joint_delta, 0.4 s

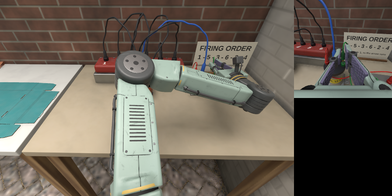R joints -16 111 98 112 -25 -100 73, 822 -253 1016, 98 17 -7, 17 -99 2, 10. Torso joints 569. Base. Camera 241 5 1308, 76 4 -65, 6 -100 0

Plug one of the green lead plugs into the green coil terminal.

R504492518478518518502490
